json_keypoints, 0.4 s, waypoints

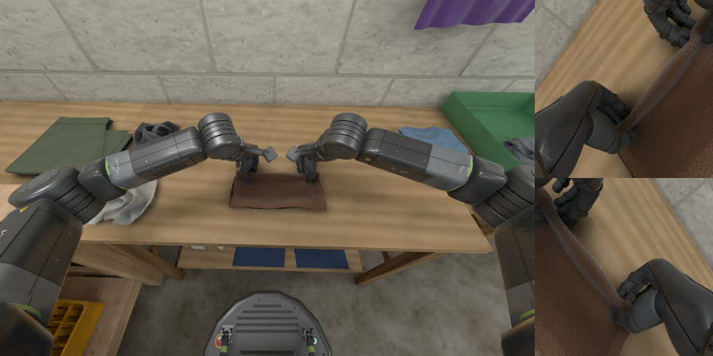R 500 -113 799, -14 -5 -99, 93 33 -15, 18, tips 15 27 124, 21 59 126, 4 61 125, -12 55 122, -28 64 110. L 501 55 799, -14 5 -99, -93 34 15, 16, tips 14 -28 125, 21 -60 126, 4 -58 126, -12 -61 121, -28 -59 109. Base. Head 0 46. Camera 142 0 1273, 59 0 -81, 0 -100 0
{"right": {"points": [517.8, -107.2, 917.3, 482.6, -119.3, 801.6, 518.3, -106.7, 795.8], "thumb": [14.7, 26.8, 124.2], "index": [20.9, 59.1, 126.1], "middle": [3.9, 61.1, 125.1], "ring": [-12.2, 54.8, 122.2], "little": [-27.9, 64.1, 109.6]}, "left": {"points": [517.6, 48.6, 917.9, 484.0, 61.1, 802.0, 517.5, 48.8, 796.6], "thumb": [14.4, -27.9, 124.8], "index": [21.2, -59.8, 126.1], "middle": [3.7, -58.3, 125.7], "ring": [-12.4, -60.7, 121.3], "little": [-27.9, -59.5, 109.2]}, "base": [0.0, 0.0, 0.000], "head": [0.001, 0.799]}

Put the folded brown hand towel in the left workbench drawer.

{"right": {"points": [520.3, -106.5, 916.0, 487.2, -118.3, 800.8, 505.7, -111.8, 796.6], "thumb": [15.0, 33.5, 124.3], "index": [21.2, 49.4, 125.2], "middle": [3.9, 53.4, 125.2], "ring": [-12.2, 47.0, 122.1], "little": [-27.5, 54.0, 108.7]}, "left": {"points": [520.2, 47.7, 916.6, 487.5, 60.3, 801.4, 505.9, 53.6, 797.2], "thumb": [14.6, -32.0, 124.5], "index": [21.4, -48.3, 124.6], "middle": [3.6, -49.2, 125.3], "ring": [-12.4, -54.2, 121.3], "little": [-27.5, -51.4, 109.2]}, "base": [0.0, -0.1, 0.000], "head": [-0.002, 0.798]}
